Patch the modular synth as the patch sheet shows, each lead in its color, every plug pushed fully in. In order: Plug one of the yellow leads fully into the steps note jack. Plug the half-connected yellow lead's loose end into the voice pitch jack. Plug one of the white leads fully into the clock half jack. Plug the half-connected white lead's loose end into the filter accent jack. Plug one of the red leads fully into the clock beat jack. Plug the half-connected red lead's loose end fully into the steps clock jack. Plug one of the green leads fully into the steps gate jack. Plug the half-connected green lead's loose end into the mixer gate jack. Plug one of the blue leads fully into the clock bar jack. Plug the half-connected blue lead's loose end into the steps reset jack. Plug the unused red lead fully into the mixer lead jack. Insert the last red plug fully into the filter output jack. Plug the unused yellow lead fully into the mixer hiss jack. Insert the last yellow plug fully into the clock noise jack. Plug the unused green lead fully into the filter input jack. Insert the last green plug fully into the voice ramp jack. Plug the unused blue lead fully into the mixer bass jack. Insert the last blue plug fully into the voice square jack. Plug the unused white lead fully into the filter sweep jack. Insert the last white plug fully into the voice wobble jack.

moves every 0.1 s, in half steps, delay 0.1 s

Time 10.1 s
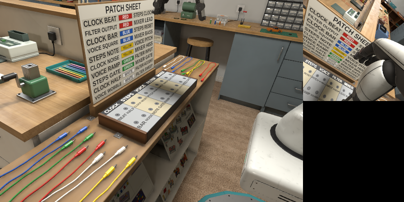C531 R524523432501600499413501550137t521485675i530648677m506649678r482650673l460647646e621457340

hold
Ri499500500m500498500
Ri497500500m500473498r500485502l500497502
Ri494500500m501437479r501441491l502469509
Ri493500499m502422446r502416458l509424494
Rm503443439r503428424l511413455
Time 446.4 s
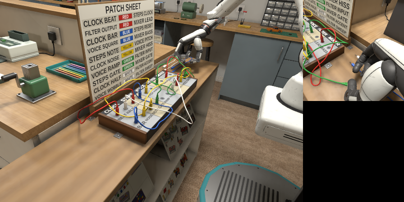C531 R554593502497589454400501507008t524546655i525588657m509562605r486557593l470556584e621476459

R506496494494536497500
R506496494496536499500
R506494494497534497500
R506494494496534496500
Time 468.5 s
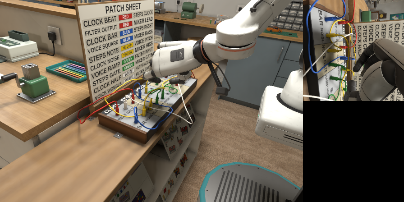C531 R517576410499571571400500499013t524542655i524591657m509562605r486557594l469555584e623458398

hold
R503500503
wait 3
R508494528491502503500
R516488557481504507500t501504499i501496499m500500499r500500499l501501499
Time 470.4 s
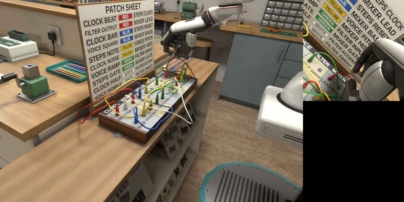C531 R531573470485598515408481534008t525545654i525588656m509562605r486557594l470555585e643455407

R526518611467512509500
R526526608467508509500
R525534604470504509500
R523544599470504509500
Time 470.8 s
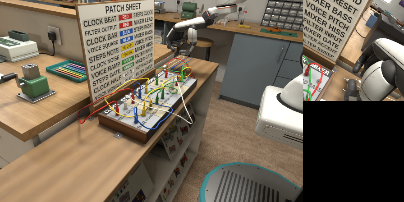C531 R537577493479597490412485546008t525545654i525588656m509562605r486557594l470555585e631458423

R521560582470502506500
R516572557476500504500
R508566531486502500500
R501548510493502498500
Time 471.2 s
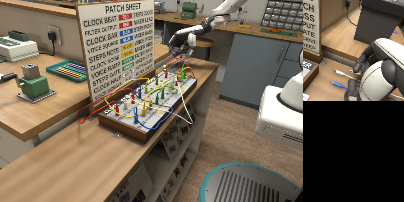C531 R541592511474591467413493549008t525545654i525588656m509562605r486557594l470555585e622470451

R499524499
hold
hold
hold
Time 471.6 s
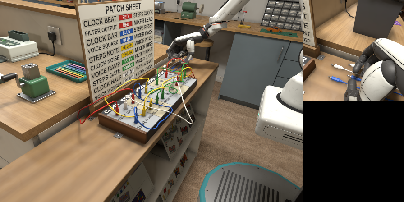C531 R541597512475590465413495550008t525545654i525588656m509562605r486557594l470555585e621472453

R501498499
hold
hold
R500496497
hold
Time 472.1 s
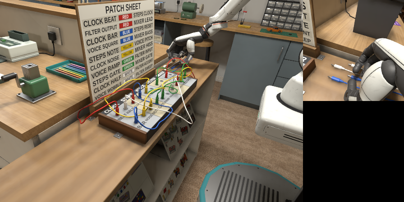C531 R541596512475591466413494550008t525545654i525588656m509562605r486557594l470555585e621472453

hold
hold
R495508483
R486518469501500501500
R482522461
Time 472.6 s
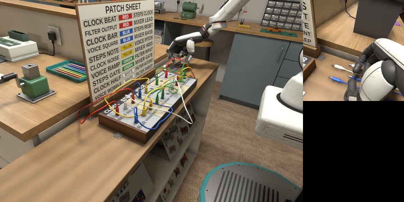C531 R540597510475591466413495550008t525545654i525588656m509562605r486557594l470555585e621472453

R484522466504498502500
R489524474503498500500
R493522484
R497522491497502500500
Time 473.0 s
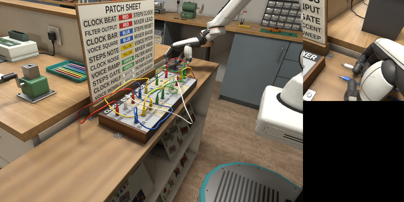C531 R537603503475591467413493549008t525545654i525588656m509562605r486557594l470555585e619472452

R497522494496502499500
R500512497
R501502499
hold
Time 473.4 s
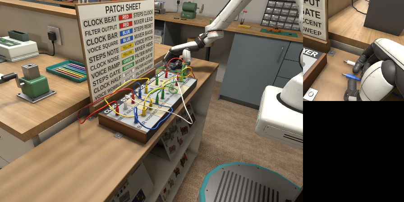C531 R536607502475591466413495550008t525546654i525588656m509562605r486557594l470555585e617474454

R501500499t499500501
Rt499502501i500497500
Rt499505500i501495500
Rt499504500
R500502500t499504500i500495500
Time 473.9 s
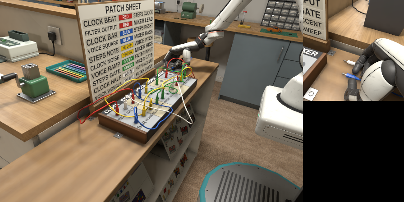C531 R536607502475591466413495550003t525549654i525584657m509561605r486557594l470555585e617474454

Ri500495500
Rt499502501i500495500
Rt499503501i500495500
Ri500495500
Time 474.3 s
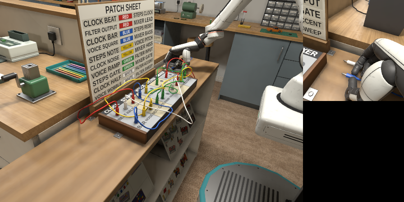C531 R536607502475591466413495550000t525551654i526579657m509561605r486557594l470555585e617474454

Rt499499500i500499499
R501502499t500501499i501497498m500500499r500500498l500500499
Rt500502498i501497497m500499495r500500496l501500496
R501496499r500500496
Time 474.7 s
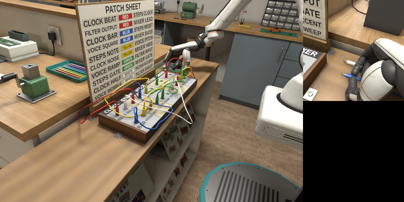C531 R536607502475591466413495550000t525552654i526578657m509561604r486557592l470555583e617474454

R501490499t499503499i500496498m500500495r500500496l501501496
R501484499i500498499m500500495r500500496l501501496
R503480500t500502500i500499500r500500496
R504478504m500501497r500501497l500501497
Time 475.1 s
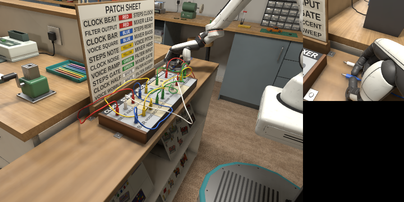C531 R536604502475591466413495550000t524552654i526577656m509561597r486557587l470557578e618473452

R506478506r500502498l500501499
R505478509i500498499
R505482509
R504488504
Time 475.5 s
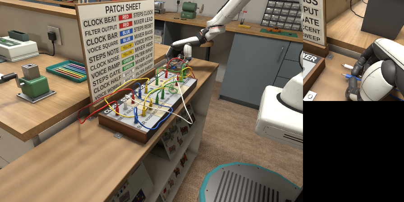C531 R537600504475591466413495550000t525552655i526577657m509562596r486559585l470557577e619471451

hold
hold
hold
R508474506506502503500t501504498i501497499
R515448513511504506500i501496499m500501498r499501498l500500499
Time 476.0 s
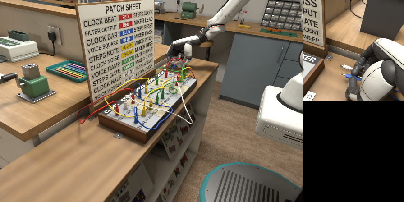C531 R537600504475591466413495550000t525552655i526577657m509562596r486559585l470557577e619471451

R521424519518504507500t501505498i501496498m500501497r499501497l500501498
R522414520521504507500m500501496r499501497l500501497
R520412515527504508500i500495498m500501496r500501497l500501497
R514418503532502508500t501506497i501494497r500501497
